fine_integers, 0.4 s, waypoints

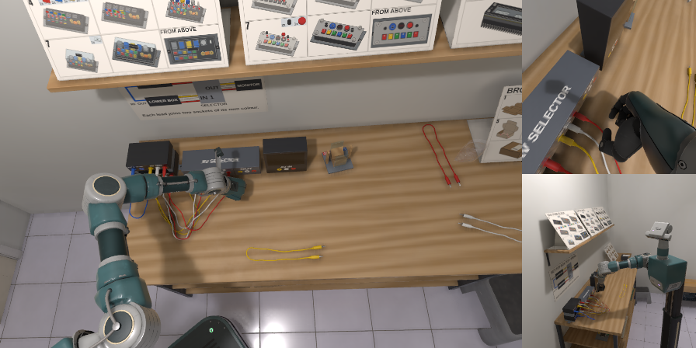R 386 -558 67, 46 18 -87, -53 -73 -43, 10, tips 17 29 106, 18 65 108, 7 43 74, -10 40 66, -21 39 59. Base. Camera -161 -434 1276, 38 -18 -91, -61 -79 -10
38615,-55822,6653,-25888,9342,-5507,998,1727,2904,10642,1762,6478,10816,660,4327,7398,-1019,4049,6590,-2130,3949,5901,0,0,0

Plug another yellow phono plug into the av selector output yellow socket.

37978,-55488,6998,-25880,9335,-5513,1050,1679,2843,10610,1763,6461,10817,658,4304,7322,-1024,4051,6592,-2090,3957,5919,28,-18,4
